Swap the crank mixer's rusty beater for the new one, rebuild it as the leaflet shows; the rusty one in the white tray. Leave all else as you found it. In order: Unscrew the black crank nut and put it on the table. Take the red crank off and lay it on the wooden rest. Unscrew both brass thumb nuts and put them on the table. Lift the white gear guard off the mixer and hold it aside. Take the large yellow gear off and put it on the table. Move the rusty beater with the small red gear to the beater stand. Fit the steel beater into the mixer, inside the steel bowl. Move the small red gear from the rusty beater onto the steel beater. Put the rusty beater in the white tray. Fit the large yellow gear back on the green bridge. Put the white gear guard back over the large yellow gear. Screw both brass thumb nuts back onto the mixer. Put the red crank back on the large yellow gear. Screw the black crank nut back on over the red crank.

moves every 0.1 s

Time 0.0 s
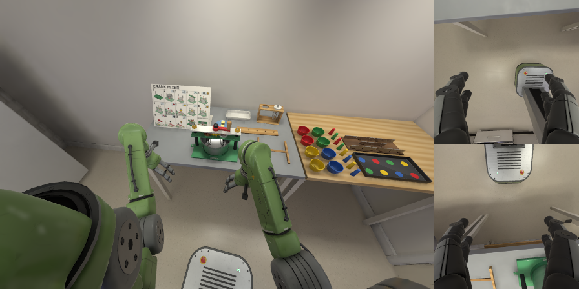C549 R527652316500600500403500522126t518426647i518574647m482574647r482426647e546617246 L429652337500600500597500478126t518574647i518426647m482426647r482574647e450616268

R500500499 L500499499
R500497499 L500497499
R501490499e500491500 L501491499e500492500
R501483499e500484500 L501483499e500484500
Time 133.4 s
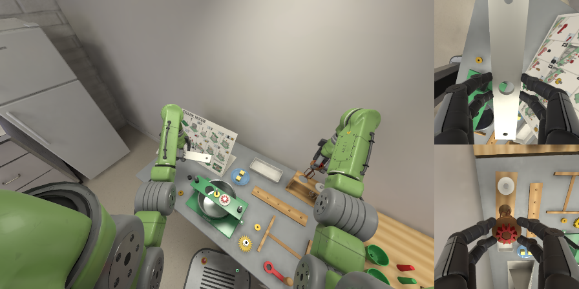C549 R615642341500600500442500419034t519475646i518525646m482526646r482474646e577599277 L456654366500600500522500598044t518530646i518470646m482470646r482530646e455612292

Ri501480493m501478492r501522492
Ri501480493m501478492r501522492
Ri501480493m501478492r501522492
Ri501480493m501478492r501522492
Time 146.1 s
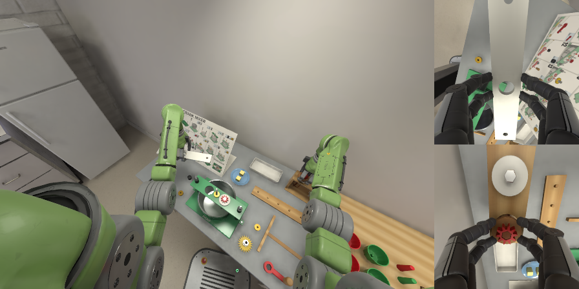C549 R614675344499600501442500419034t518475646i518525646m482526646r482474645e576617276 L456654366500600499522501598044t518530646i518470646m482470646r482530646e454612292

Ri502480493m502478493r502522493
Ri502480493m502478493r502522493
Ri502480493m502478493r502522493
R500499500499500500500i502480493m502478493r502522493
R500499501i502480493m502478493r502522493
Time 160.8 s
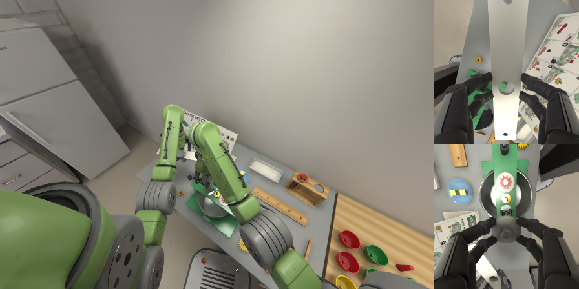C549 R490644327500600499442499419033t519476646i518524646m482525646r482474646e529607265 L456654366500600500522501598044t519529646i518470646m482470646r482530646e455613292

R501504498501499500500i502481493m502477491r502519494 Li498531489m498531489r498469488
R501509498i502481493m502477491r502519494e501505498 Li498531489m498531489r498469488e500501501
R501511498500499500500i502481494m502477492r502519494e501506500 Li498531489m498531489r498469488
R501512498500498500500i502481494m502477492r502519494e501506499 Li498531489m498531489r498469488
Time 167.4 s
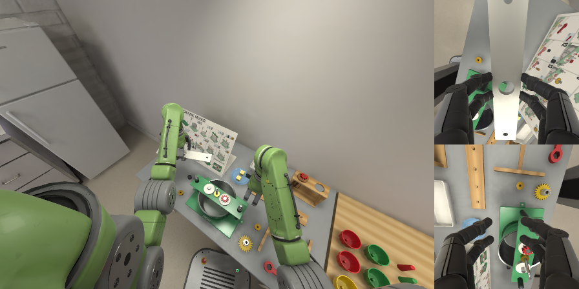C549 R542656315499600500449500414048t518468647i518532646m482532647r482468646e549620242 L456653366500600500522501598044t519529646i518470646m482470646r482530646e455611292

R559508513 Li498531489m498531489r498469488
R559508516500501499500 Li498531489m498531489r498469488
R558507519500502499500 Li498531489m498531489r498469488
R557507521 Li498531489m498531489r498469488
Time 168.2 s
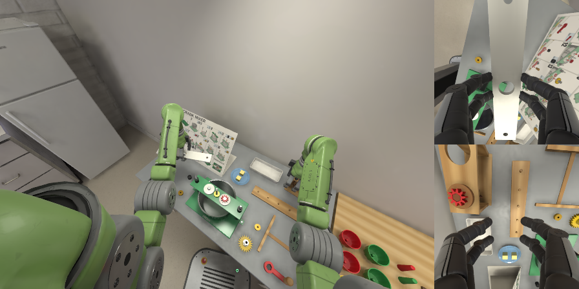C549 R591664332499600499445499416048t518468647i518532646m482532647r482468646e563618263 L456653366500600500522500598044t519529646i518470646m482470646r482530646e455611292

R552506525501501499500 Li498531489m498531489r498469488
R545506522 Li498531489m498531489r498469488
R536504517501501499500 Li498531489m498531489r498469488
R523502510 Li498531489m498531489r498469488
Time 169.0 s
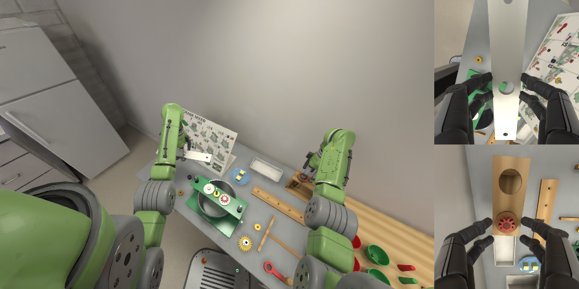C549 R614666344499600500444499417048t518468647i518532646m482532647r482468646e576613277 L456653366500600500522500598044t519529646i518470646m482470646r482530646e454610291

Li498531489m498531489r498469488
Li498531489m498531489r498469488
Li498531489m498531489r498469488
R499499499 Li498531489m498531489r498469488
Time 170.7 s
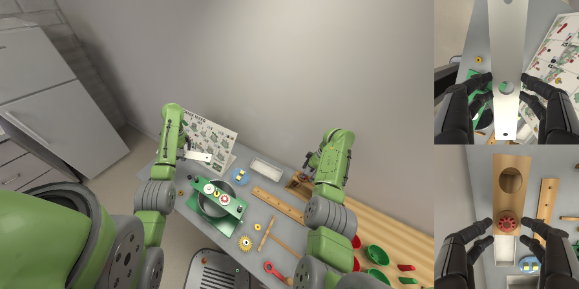C549 R614666344499600500444500417048t518468647i518532646m482532647r482468646e576613277 L456653366500600500522501598044t519529646i518470646m482470646r482530646e454610291

R499510498501499499500t500511500i500489500m500489500r500511500 Li498531489m498531489r498469488
R499514498t500503499i500495499m500495499r500505499 Li498531489m498531489r498469488
R500513498500499500500t500508498i500487497m500488497r500513497 Li498531489m498531489r498469488
R500509499t500503500i500497500m500497500r500503500 Li498531489m498531489r498469488
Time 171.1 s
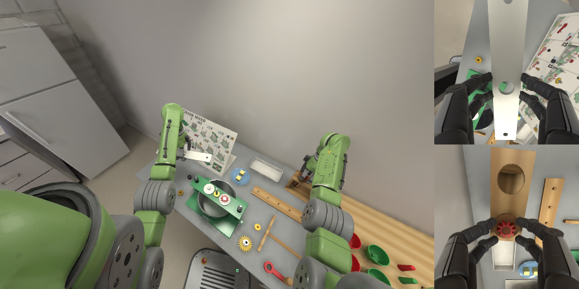C549 R614672344500600500445500416028t518477646i518521645m482521645r482479645e576616276 L456653366500600500522500598044t519529646i518470646m482470646r482530646e454610292

Rt500502500i500497500m500497500r500503500 Li498531489m498531489r498469488
Rt500507498i500490497m500490497r500510497 Li498531489m498531489r498469488
Rt500501500i500499500m500499500r500501500 Li498531489m498531489r498469488
Rt500506499i500492498m500492498r500508498 Li498531489m498531489r498469488
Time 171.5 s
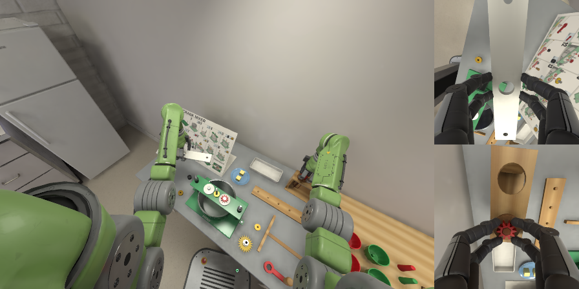C549 R614673344500600500445500416019t518482645i518516644m482516644r482484644e576617276 L456653366500600500522501598044t519529646i518470646m482470646r482530646e454610291

Rt500497502i500505503m500506503r500494503 Li498531489m498531489r498469488
Rr500495502 Li497531489m498531489r498469488
Rm500506502 Li497531489m498531489r498469488
Rt500502500i500499500m500498500r500502500 Li497531489m498531489r498469488
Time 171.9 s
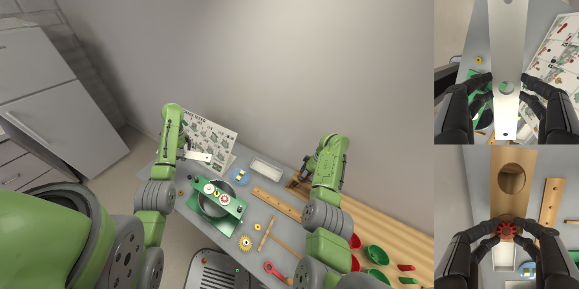C549 R614673344500600500445500416024t518480647i518520647m482520647r482480646e576617276 L456653366500600500522501598044t519529646i518470646m482470646r482530646e454610291

Rt500505500i500495500m500495500r500504500 Li497531489m498531489r498469488
Rt500505500 Li497531489m497531489r498469488
Rt500505500i500495500m500495500r500504500 Li497531489m497531489r498469488
Rt500505500i500495500m500495500r500504500 Li497531489m497531489r498469488
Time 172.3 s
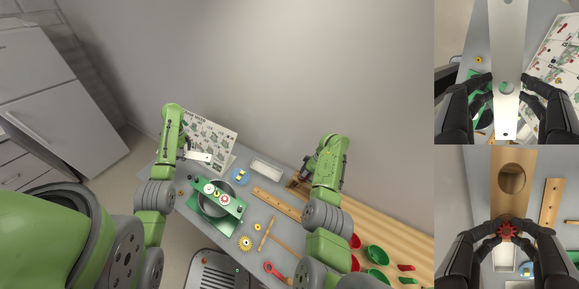C549 R614673344500600500445500416013t518486647i518515647m482514647r482484646e576617276 L456653366500600500522501598044t519529646i518470646m482470646r482530646e454610291

Rt500505500i500495500m500495500r500504500 Li497531489m497531489r498469488
Rt500505500i500495500m500495500r500504500 Li497531489m497531489r497469488
Rt500500499i500499500m500499500r500505501 Li497531489m497531489r497469488
Rt500503498i500496498m500496498r500502499 Li497531489m497531489r497469488
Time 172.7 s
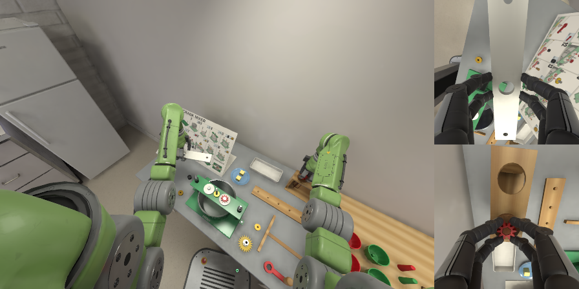C549 R614673344500600500445500416010t518487647i518513647m482513647r482487648e576617277 L456653366500600500522501598044t519529646i518470646m482470646r482530646e454610292

Rt500507497i500490496m500491496r500507497 Li497531489m497531489r497469488
Rt500511496i500485494m500485494r500512494 Li497531489m497531489r497469488
Rt500512495i500484493m500484493r500515493 Li497531489m497531489r497469488
Li497531489m497531489r497469488
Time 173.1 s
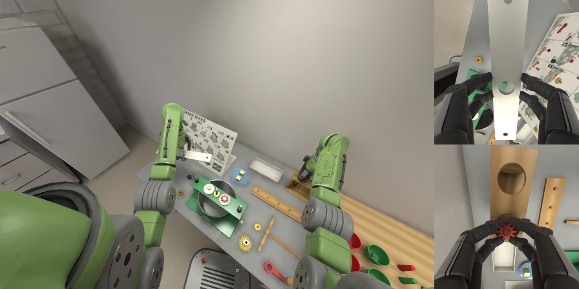C549 R614673344500600500445500416007t519489646i518512647m482511646r482488646e576617276 L456653366500600500522501598044t519529646i518470646m482470646r482530646e454610291

Li497531489m497531489r497469488
Li497531489m497531489r497469488
Li497531489m497531489r497469488
Li497531489m497531489r497469488
R499498499 Li497531489m497531489r497469488
R499490499 Li497531489m497531489r497469488
R499480499 Li497531489m497531489r497469488
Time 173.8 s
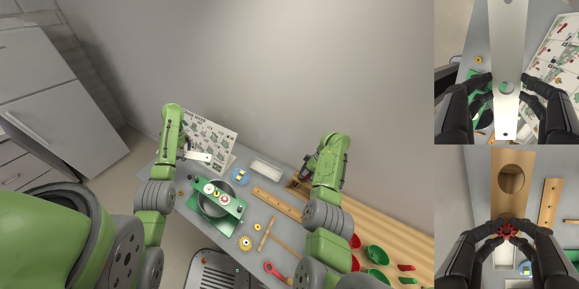C549 R614670344500600500445500416007t519489646i518512647m482511646r482488646e576616276 L456653366500600500522501598044t519529646i518470646m482470646r482530646e454610291

R493471500 Li497531489m497531489r497469488
R484466501 Li497531489m497531489r497469488
R470464503 Li497531489m497531489r497469488
R457465504500501500500 Li497531489m497531489r497469488
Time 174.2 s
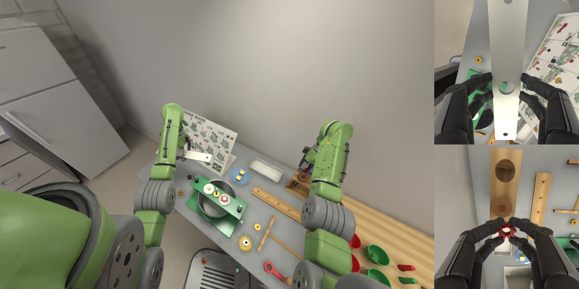C549 R604656345500600501445501416007t519489646i518512647m482511646r482488646e572611277 L456653366500600499522501598044t519529646i518470646m482470646r482530646e454610291

R449469505 Li497531489m497531489r497469488
R445474503 Li497531489m497531489r497469488
R443479501499501500500e477488499 Li497531489m497531489r497469488
R442482499e477486497 Li497531489m497531489r497469488e500504504
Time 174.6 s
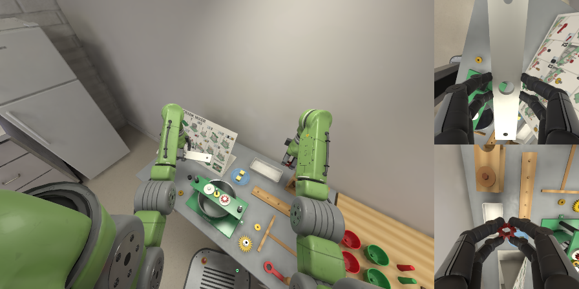C549 R581646347501600501444501417007t519489646i518512647m482511646r482488646e563607275 L456654366500600499522501598044t519529646i518470646m482470646r482530646e455611291

R442485496500501501500e477488494 Li497531489m497531489r497469488e500506503
R441489494e478495495 Li497531489m497531489r497469488
R441491492499501501500e479500496 Li497531489m497531489r497469488
R441493489e479501496 Li497531489m497531489r497469488
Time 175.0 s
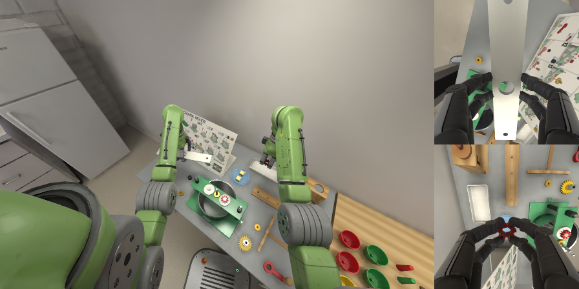C549 R555642345501600500443501418007t519489646i518512647m482511646r482488646e553605272 L456654366500600499522501598044t519529646i518470646m482470646r482530646e455613292

R441494488500501501500e480500494 Li497531489m497531489r497469488
R442497486e480501494 Li497531489m497531489r497469488
R443500485500501501500e481503494 Li497531489m497531489r497469488
R443503483e481504495 Li497531489m497531489r497469488
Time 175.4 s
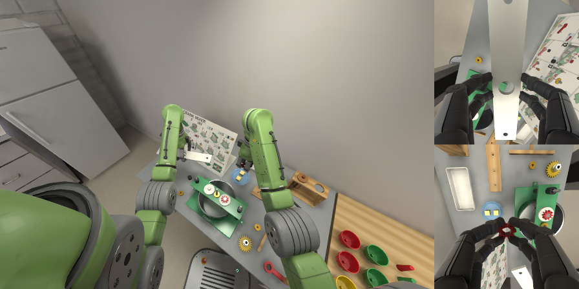C549 R529641339501600501442501419007t519489646i518512647m482511646r482488646e544605268 L456654366500600500522501598044t519529646i518470646m482470646r482530646e455613292

R443506482500501500500e481504494 Li497531489m497531489r497469488
R444510482e481509496 Li497531489m497531489r497469488e500499502
R446515481500501501500 Li497531489m497531489r497469488
R450520482e483512495 Li497531489m497531489r497469488
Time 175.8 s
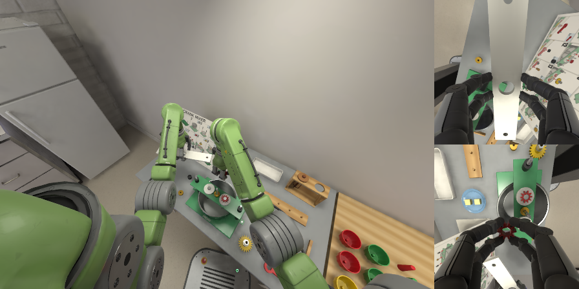C549 R504645332501600501440501420007t519489646i518512647m482511646r482488646e535608266 L456653366500600499522501598044t519529646i518470646m482470646r482530646e455612292

R457527484e486511495 Li497531489m497531489r497469488e500498501
R466533486 Li497531489m497531489r497469488
R478535490500501501500 Li497531489m497531489r497469488
R489533495 Li497531489m497531489r497469488
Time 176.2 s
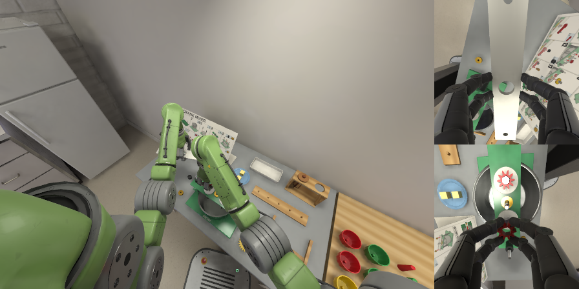C549 R491659327501600500440501420007t519489646i518512647m482511646r482488646e530615264 L456653366500600500522501598044t519529646i518470646m482470646r482530646e455611292

R497524498e501511498 Li497531489m497531489r497469488
R501513499e502504498 Li497531489m497531489r497469488
R502505498e501503499 Li497531489m497531489r497469488
R501501498 Li497531489m497531489r497469488
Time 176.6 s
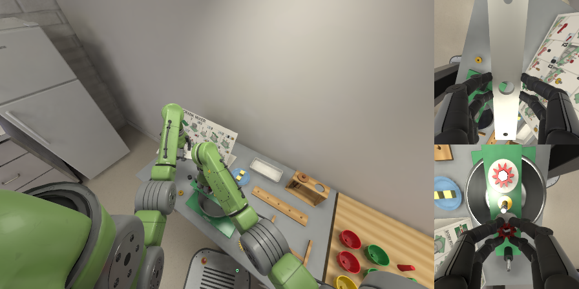C549 R490665327501600500440501420007t519489646i518512647m482511646r482488646e530619263 L456653366500600499522501598044t519529646i518470646m482470646r482530646e455611292

Rt499510496i501484493m501486494r501514493 Li497531489m497531489r497469488
Li497531489m497531489r497469488
Li497531489m497531489r497469488
Li497531489m497531489r497469488
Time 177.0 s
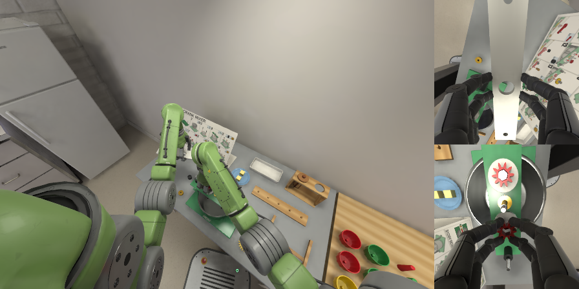C549 R490665327501600500440501420007t518489646i518512647m482511646r482488646e530619263 L456653366500600499522501598044t519529646i518470646m482470646r482530646e455611292

R502499499 Li497531489m497531489r497469488
Li497531489m497531489r497469488
R502499498 Li497531489m497531489r497469488
Li497531489m497531489r497469488
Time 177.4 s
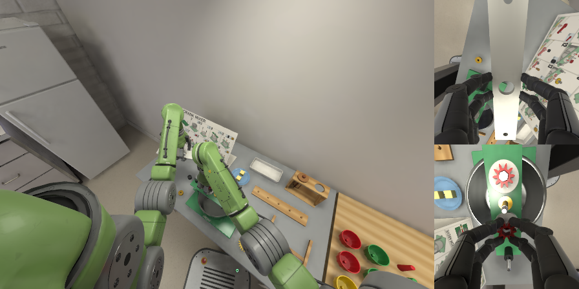C549 R490665327501600500440501420007t518489646i518512647m482511646r482488646e530619263 L456653366500600500522501598044t519529646i518470646m482470646r482530646e455611292

Li497531489m497531489r497469488
Li497531489m497531489r497469488
Li497531489m497531489r497469488
Li497531489m497531489r497469488
Li497531489m497531489r497469488
Li497531489m497531489r497469488
Li497531489m497531489r497469488
Li497531489m497531489r497469488
Li497531489m497531489r497469488
R500500499500498500500 Li497531489m497531489r497469488
R499502499500495501500 Li497531489m497531489r497469488
R499503499500495501500 Li497531489m497531489r497469488
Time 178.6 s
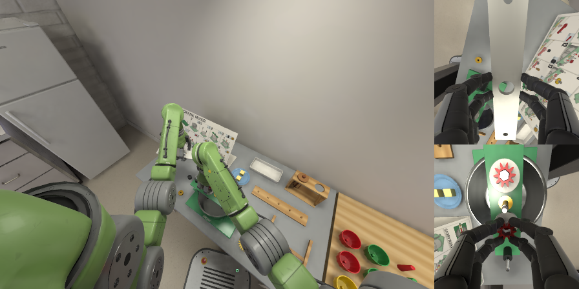C549 R490665327500600500442500419007t518489646i518512647m482511646r482488646e530620263 L456653366500600500522501598044t519529646i518470646m482470646r482530646e455611292

R501503499500497500500 Li497531489m497531489r497469488
R501503499 Li497531489m497531489r497469488
R501503499 Li497531489m497531489r497469488
R501503499 Li497531489m497531489r497469488
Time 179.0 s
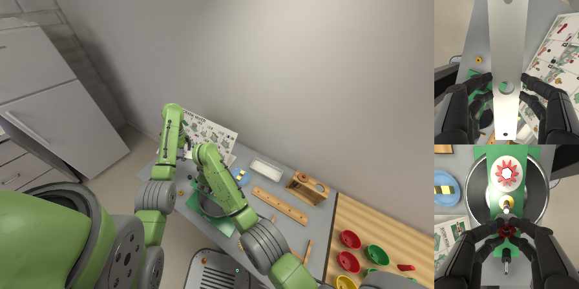C549 R490667327500600500445500417007t518489646i518512647m482511646r482488646e530620263 L456653366500600500522501598044t519529646i518470646m482470646r482530646e455611292

R501503498 Li497531489m497531489r497469488
R501504498 Li497531489m497531489r497469488
Li497531489m497531489r497469488
Li497531489m497531489r497469488
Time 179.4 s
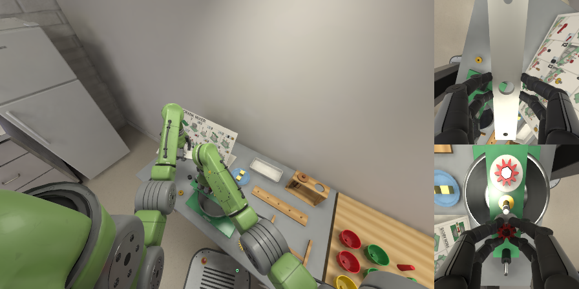C549 R490668327500600500445500417006t518489646i518511646m482511646r482488645e530621263 L456653366500600500522500598044t519529646i518470646m482470646r482530646e455611292

Lt501479493i497531489m497531489r497469488
Li497531489m497531489r497469488
Li497531489m497531489r497469488
Li497531489m497531489r497469488
R501502499 Li497531489m497531489r497469488
R502501500 Li497531489m497531489r497469488
R502501500500496500500 Li497531489m497531489r497469488
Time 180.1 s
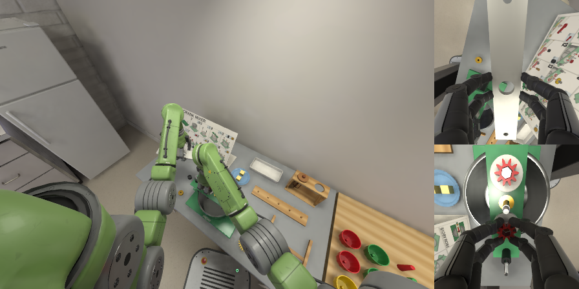C549 R490668327500600500445500417006t518489646i518511646m482511646r482488645e530620263 L456653366500600500522500598044t520529646i518470646m482470646r482530646e455611292

R501501499500490500500 Li497531489m497531489r497469488
R500501499 Lt499479493i497531489m497531489r497469488
R500502498500504500500 Li497531489m497531489r497469488
R500502498500513500500 Li497531489m497531489r497469488
